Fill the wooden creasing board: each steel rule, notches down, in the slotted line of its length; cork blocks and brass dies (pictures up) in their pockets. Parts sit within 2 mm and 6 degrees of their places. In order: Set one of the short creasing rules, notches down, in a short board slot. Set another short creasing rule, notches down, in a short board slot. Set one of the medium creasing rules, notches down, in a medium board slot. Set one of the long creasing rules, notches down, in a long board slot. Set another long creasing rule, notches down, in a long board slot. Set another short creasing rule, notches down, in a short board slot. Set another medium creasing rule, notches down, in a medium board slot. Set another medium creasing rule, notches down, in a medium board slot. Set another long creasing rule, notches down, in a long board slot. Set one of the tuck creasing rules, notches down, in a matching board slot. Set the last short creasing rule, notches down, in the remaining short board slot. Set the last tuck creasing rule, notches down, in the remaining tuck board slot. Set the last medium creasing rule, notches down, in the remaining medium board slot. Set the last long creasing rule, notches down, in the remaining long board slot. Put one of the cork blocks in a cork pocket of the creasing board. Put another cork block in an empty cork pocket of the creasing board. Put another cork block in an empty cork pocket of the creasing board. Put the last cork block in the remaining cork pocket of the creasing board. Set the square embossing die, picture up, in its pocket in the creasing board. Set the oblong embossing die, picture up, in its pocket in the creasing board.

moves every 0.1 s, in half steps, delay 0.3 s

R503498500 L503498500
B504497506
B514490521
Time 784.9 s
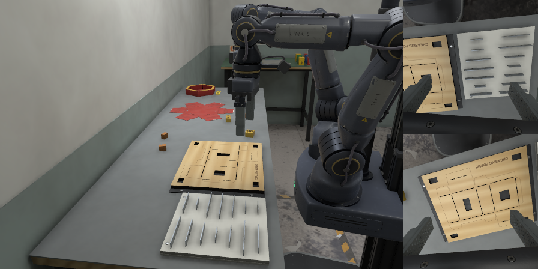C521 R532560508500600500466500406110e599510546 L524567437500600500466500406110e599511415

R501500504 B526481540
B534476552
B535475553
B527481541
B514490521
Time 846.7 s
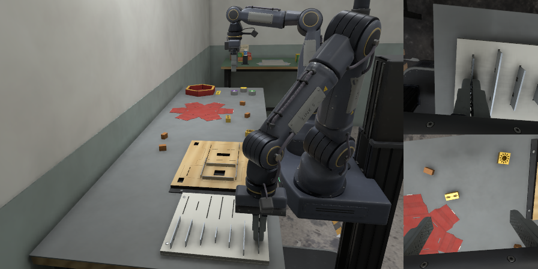C521 R535559608500600500483500401110e609510583 L528624399500600500401500516001e579512425

L501444557
L501462585
L503482603
L503494612
L503498612500500500500
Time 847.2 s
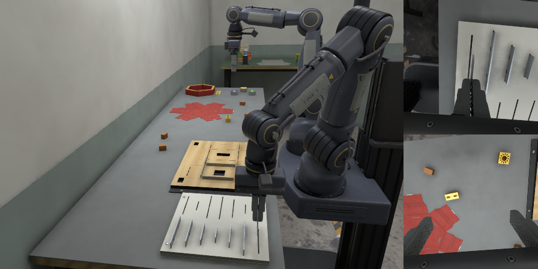C521 R535559608500600500483500401110e609510583 L528613410500600500401500516001e589509430

L503500615
L503500615
L502500610
L502500613
L503500612
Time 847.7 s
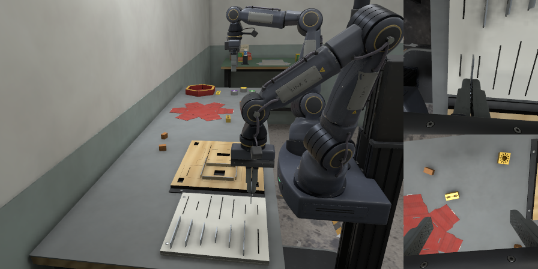C521 R535559608500600500483500401110e609510583 L529612438500600499401500516001e593510429

L503498615
L502498610
L502500613
L502500613
L502500613e403516520
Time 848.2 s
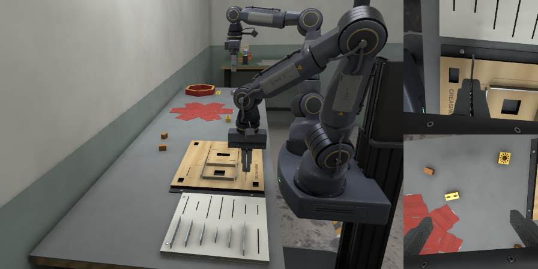C521 R535559608500600500483500401110e609510583 L529612467500600499401500517001e581511427

L502498613
L503500612
L503502609
L502510605
L503522586
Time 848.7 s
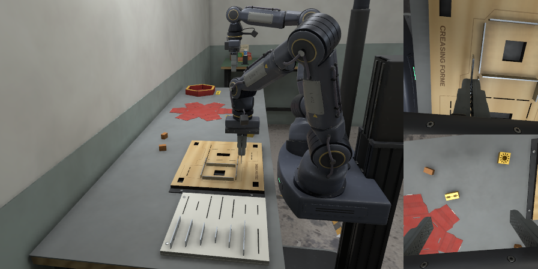C521 R535559608500600500483500401110e609510583 L530612497500600499401500516001e556514435

L502532564
L502534533
L502526510
L503512497
hold
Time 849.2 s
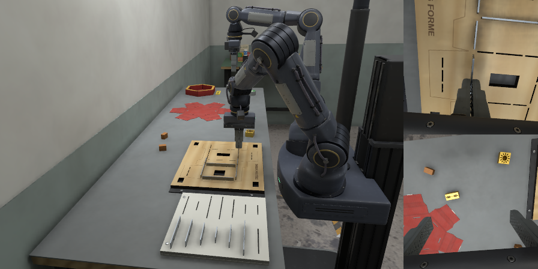C521 R535559608500600500483500401110e609510583 L530619516500600499401500516001e542520450

hold
hold
hold
hold
L500500497
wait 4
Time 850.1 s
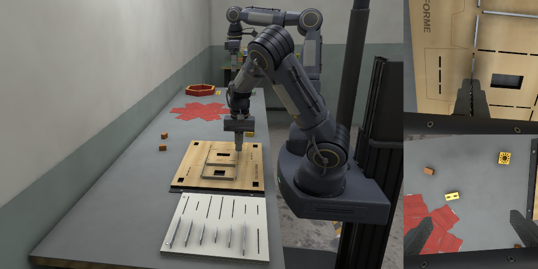C521 R535559608500600500483500401110e609510583 L530620516500600500401500516001e541520451

L501502499
L501504499
L501508499
L501510499
L501510499
L501510499
L501510499
L503512497
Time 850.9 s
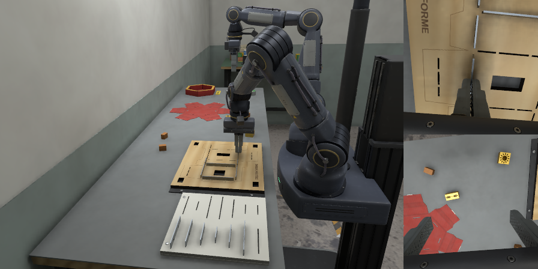C521 R535559608500600500483500401110e609510583 L530622516500600500401500516001e540521452

L503508497
hold
L501502499
hold
L501498499
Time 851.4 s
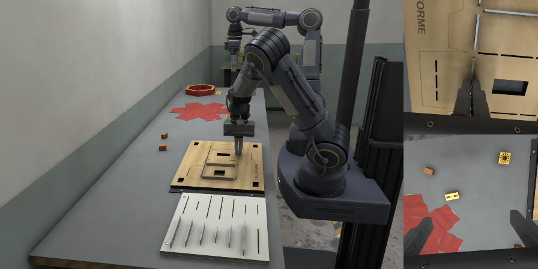C521 R535559608500600500483500401110e609510583 L530625516500600500401500516001e539521452

hold
hold
hold
hold
L501500499500500500513
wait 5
L501490499
L501476499
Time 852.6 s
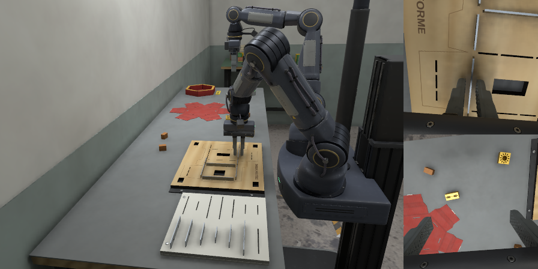C521 R535559608500600500483500401110e609510583 L530625516500600500401500516014e539521453

L500464480
L498458442
L493464407
L493480387
L494492383
L493498381
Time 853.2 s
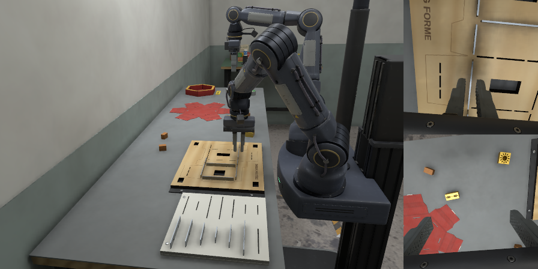C521 R535559608500600500483500401110e609510583 L529617509500600500401500516014e548517442

L493498381
L491500383
L491498380
L491500380
L491498380
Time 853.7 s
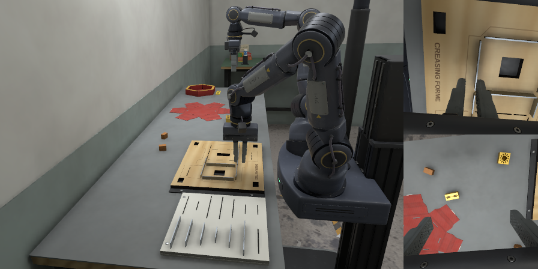C521 R535559608500600500483500401110e609510583 L526616475500600500401500516014e570512427

L492500378
L491498380
L491498380
L491498380
L490500379
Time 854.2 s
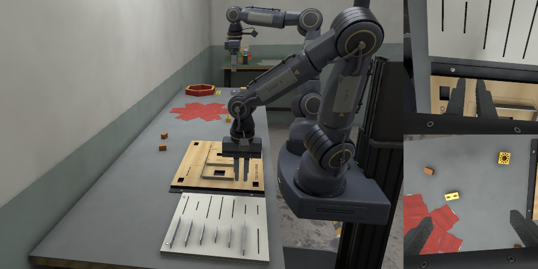C521 R535559608500600500483500401110e609510583 L524616448500600501401500516014e584510427

L490500381
L490502379
L493510387
L496526412
L496536441
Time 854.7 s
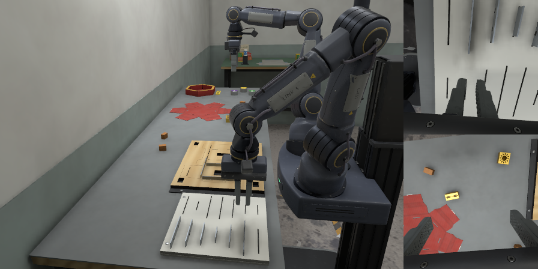C521 R535559608500600500483500401110e609510583 L521616417500600501401500516014e582511427

L498536470
L500526492
L503514500
L501504501
hold
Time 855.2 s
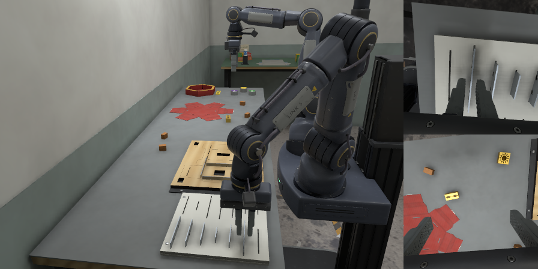C521 R535559608500600500483500401110e609510583 L520623400500600500401500516014e575514422

hold
hold
hold
L503498503
hold
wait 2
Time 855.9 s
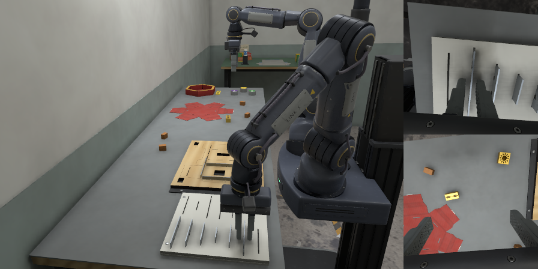C521 R535559608500600500483500401110e609510583 L520624400500600500401500516014e574514422

L501498501500500500486
hold
hold
L501500499
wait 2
L503492500
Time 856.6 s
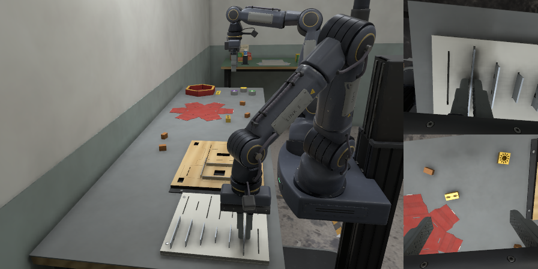C521 R535559608500600500483500401110e609510583 L520624401500600500401500516001e574514422

L503474500
L500456511500494500500
L501444534500482500500
L497448561499472501500
L497466583500464500500
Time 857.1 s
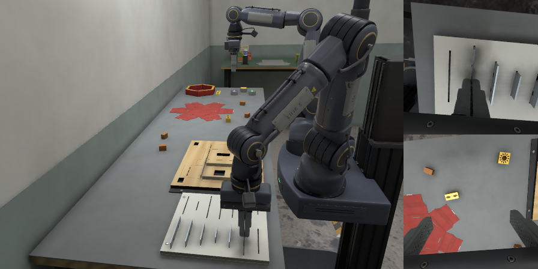C521 R535559608500600500483500401110e609510583 L520620401500600500401500515001e577512424

L497486595500460500500
L496496599500458500500
L494498601501458501500
L494500601501458501500
L494500601501458499500
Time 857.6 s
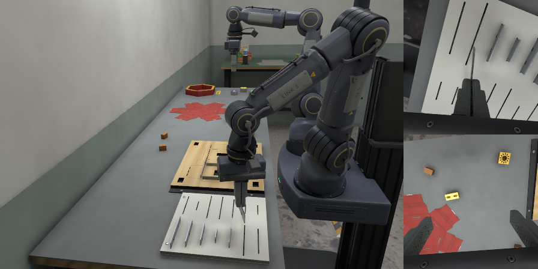C521 R535559608500600500483500401110e609510583 L519612422500600499401500484001e584510427

L496500602501458499500
L496498599501458501500
L496498599501458501500
L494498598500460500500
L494500601501458499500
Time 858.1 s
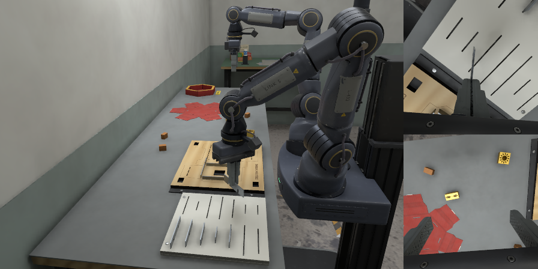C521 R535559608500600500483500401110e609510583 L517612448500600499414500450001e579511427

L496500599503458500500e439512505
L496498599501458501500
L496498596501458501500
L496500596500458500500
L496500599500458500500
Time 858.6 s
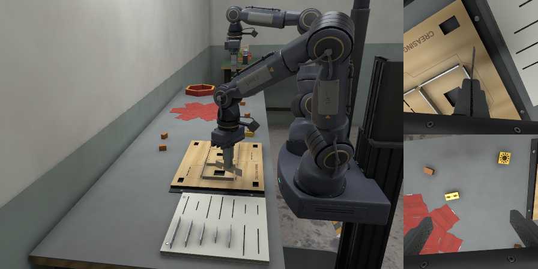C521 R535559608500600500483500401110e609510583 L516612474500600499437500422001e565514428

L494502601501458501500
L496510593501460501500
L496522582503462500500
L498530562501470499500
L500532531500482500500
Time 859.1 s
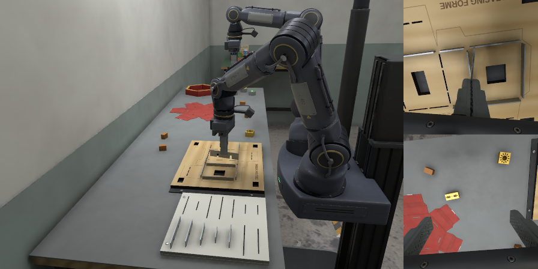C521 R535559608500600500483500401110e609510583 L514613499500600499469499405001e549517440

L502524507
L503512497501498501500
hold
hold
hold
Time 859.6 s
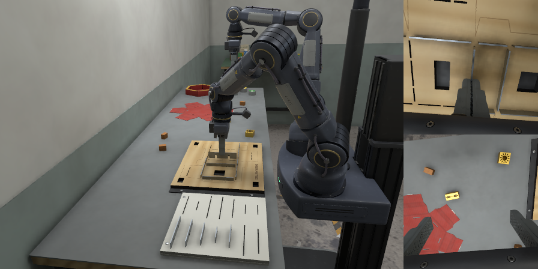C521 R535559608500600500483500401110e609510583 L514620507500600499483499401001e542519448

hold
hold
L500498497
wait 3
L501500499
L501502499
L501506499
L501508499
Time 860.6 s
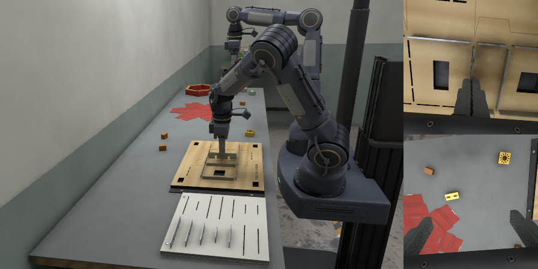C521 R535559608500600500483500401110e609510583 L514620507500600500484500401001e542519447

L501510499
L501510499
L501512499
L501512499
L501512499
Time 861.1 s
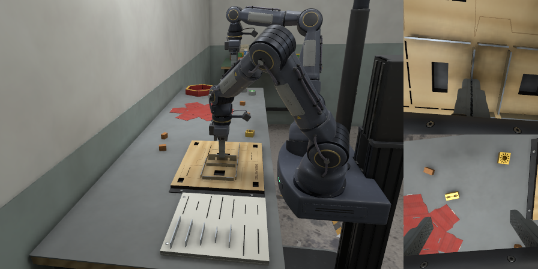C521 R535559608500600500483500401110e609510583 L514622507500600500484500401001e541520448

L501508499
hold
hold
L501498499
hold
hold
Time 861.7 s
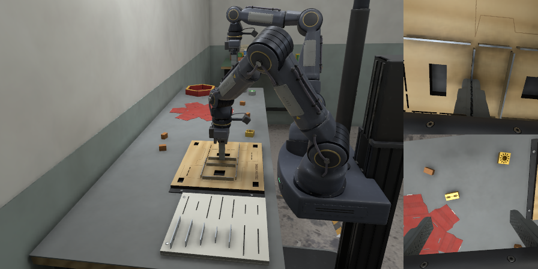C521 R535559608500600500483500401110e609510583 L514624507500600500484500401001e540521449

hold
L501500499500500500513
hold
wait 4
L501492499
L501478499500502500500
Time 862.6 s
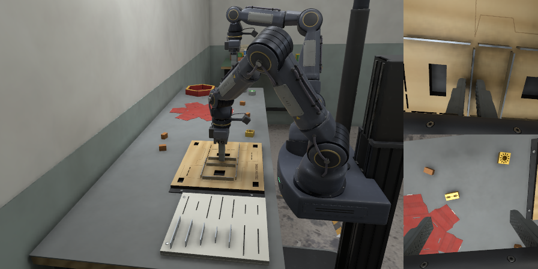C521 R535559608500600500483500401110e609510583 L514625507500600500484500401014e540521449

L503466486500508500500
L502460455500522500500
L500464425501534501500
L500478408500540500500
L500490402500542500500
L499498404500540500500
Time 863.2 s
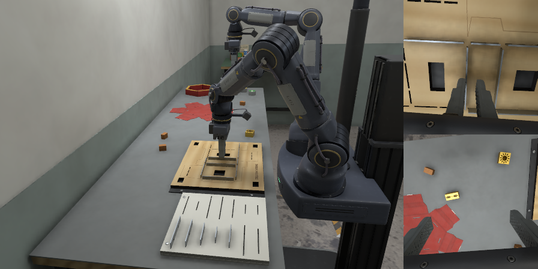C521 R535559608500600500483500401110e609510583 L513618501500600500473500404014e547518441

L500498402500540500500
L501500401499540499500
L500498402500540500500
L499500404500542500500
L500498402499542501500
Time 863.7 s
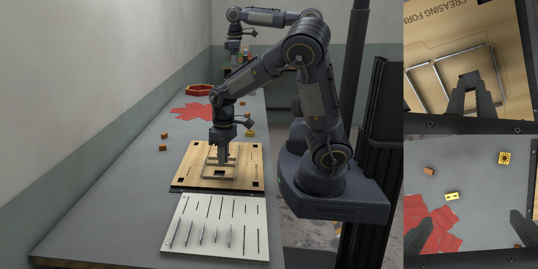C521 R535559608500600500483500401110e609510583 L513616476500600500441500419014e561515428

L501500404499542501500
L501498401499542501500
L500498402499540499500
L500498400499542499500
L500500405500542500500
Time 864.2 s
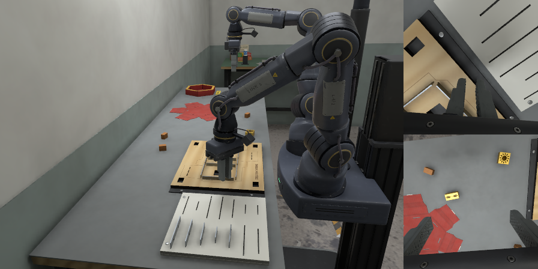C521 R535559608500600500483500401110e609510583 L513616452500600501416500446014e572513425

L500500402499542501500
L500498402499542501500
L501498404499540501500
L500502402500542500500
L501510409500540500500
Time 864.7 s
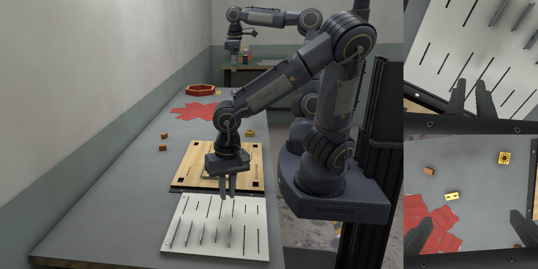C521 R535559608500600500483500401110e609510583 L512616426500600500402500479014e576513424

L502524424499534501500
L502534443499526501500
L500536472499514501500
L500528492
L501514501
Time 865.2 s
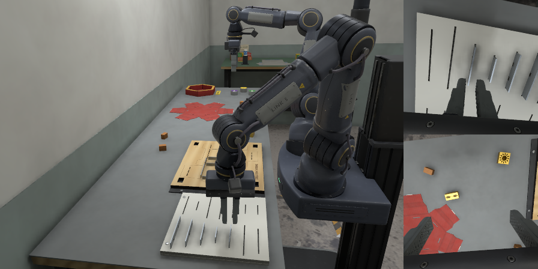C521 R535559608500600500483500401110e609510583 L512619404500600500401500512014e572515420

hold
hold
hold
hold
hold
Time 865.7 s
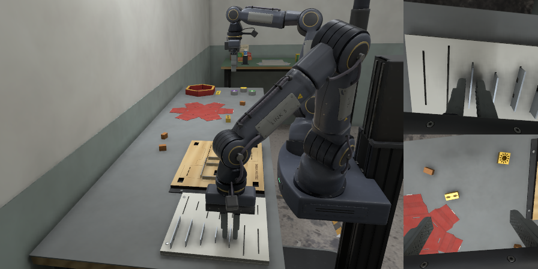C521 R535559608500600500483500401110e609510583 L511624402500600500401500516014e570516418

L501498501
hold
hold
hold
L503498500500500500486
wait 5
L501492501
L501476501
